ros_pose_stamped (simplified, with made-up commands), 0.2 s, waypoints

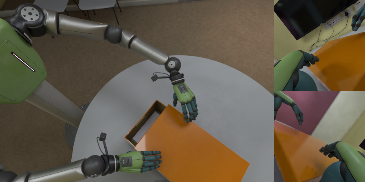R 711 35 195, 36 37 -86, 71 49 51, 96, tips 15 -12 123, 21 106 124, 4 106 125, -13 107 122, -28 104 102. L 754 285 202, 32 -38 -87, -72 50 -48, 96, tips 15 12 123, 21 -105 124, 4 -106 126, -13 -107 122, -27 -102 103. Camera 749 7 918, -29 33 -90, 84 53 -8
right_pose: {position: {x: 0.7114, y: 0.0351, z: 0.1949}, orientation: {x: 0.435, y: 0.859, z: 0.255, w: 0.081}}
right_gripper: {position: 0.0960}
right_thumb: {thumb_x: 0.0149, thumb_y: -0.0121, thumb_z: 0.1231}
right_index: {index_x: 0.0211, index_y: 0.1057, index_z: 0.1242}
right_middle: {middle_x: 0.0040, middle_y: 0.1064, middle_z: 0.1253}
right_ring: {ring_x: -0.0125, ring_y: 0.1067, ring_z: 0.1216}
right_little: {little_x: -0.0281, little_y: 0.1044, little_z: 0.1022}
left_pose: {position: {x: 0.7540, y: 0.2853, z: 0.2016}, orientation: {x: -0.434, y: 0.864, z: -0.249, w: 0.062}}
left_gripper: {position: 0.0960}
left_thumb: {thumb_x: 0.0151, thumb_y: 0.0124, thumb_z: 0.1228}
left_index: {index_x: 0.0208, index_y: -0.1049, index_z: 0.1245}
left_middle: {middle_x: 0.0041, middle_y: -0.1063, middle_z: 0.1255}
left_ring: {ring_x: -0.0127, ring_y: -0.1071, ring_z: 0.1221}
left_little: {little_x: -0.0274, little_y: -0.1025, little_z: 0.1033}

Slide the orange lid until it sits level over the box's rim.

right_pose: {position: {x: 0.7109, y: 0.0350, z: 0.1948}, orientation: {x: 0.436, y: 0.859, z: 0.256, w: 0.082}}
right_thumb: {thumb_x: 0.0149, thumb_y: -0.0120, thumb_z: 0.1231}
right_index: {index_x: 0.0211, index_y: 0.1056, index_z: 0.1243}
right_middle: {middle_x: 0.0039, middle_y: 0.1063, middle_z: 0.1253}
right_ring: {ring_x: -0.0126, ring_y: 0.1067, ring_z: 0.1216}
left_pose: {position: {x: 0.7541, y: 0.2851, z: 0.2020}, orientation: {x: -0.434, y: 0.864, z: -0.249, w: 0.062}}
left_thumb: {thumb_x: 0.0151, thumb_y: 0.0125, thumb_z: 0.1227}
left_index: {index_x: 0.0207, index_y: -0.1060, index_z: 0.1244}
left_middle: {middle_x: 0.0041, middle_y: -0.1066, middle_z: 0.1254}
left_ring: {ring_x: -0.0127, ring_y: -0.1072, ring_z: 0.1220}
left_little: {little_x: -0.0280, little_y: -0.1045, little_z: 0.1018}
